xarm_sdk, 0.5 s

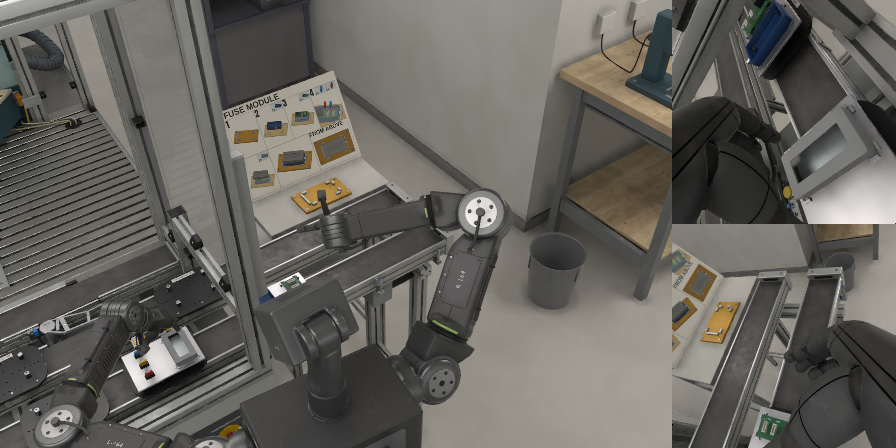R 526 -204 353, 75 39 -53, 17 -89 -42, 81, tips 13 -10 103, 18 89 104, 3 90 105, -11 90 102, -24 88 86. L 598 199 127, 25 18 -95, -28 95 11, 60, tips 13 10 103, 13 -87 104, 5 -37 63, -9 -34 56, -18 -33 50. Base. Camera -570 241 1420, 68 -30 -67, -45 -89 -6
right.set_servo_cartesian([526.5, -204.2, 353.1, -141.3, -47.3, -19.8])
right.set_gripper_position(850)
right.move_thumb(12.5, -10.4, 103.3)
right.move_index(17.8, 89.0, 104.3)
right.move_middle(3.3, 89.6, 105.3)
right.move_ring(-10.5, 89.9, 102.2)
right.move_little(-23.6, 87.8, 85.8)
left.set_servo_cartesian([597.6, 199.2, 126.7, 173.5, 16.6, -165.4])
left.set_gripper_position(631)
left.move_thumb(12.7, 10.5, 103.3)
left.move_index(12.9, -87.3, 104.4)
left.move_middle(4.9, -36.6, 62.6)
left.move_ring(-8.5, -33.6, 55.9)
left.move_little(-17.8, -32.9, 50.0)
base.move(0.0, 0.0, 0.0)

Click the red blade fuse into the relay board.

right.set_servo_cartesian([526.5, -204.2, 353.1, -141.3, -47.4, -19.9])
left.set_servo_cartesian([568.4, 238.4, 119.6, 178.0, 7.8, -172.1])
left.set_gripper_position(307)
left.move_thumb(12.9, -12.2, 104.6)
left.move_index(12.9, -66.8, 105.4)
left.move_middle(4.9, -36.2, 62.1)
left.move_ring(-8.6, -33.8, 55.8)
left.move_little(-17.5, -32.9, 49.7)
base.move(0.1, 0.0, 0.0)
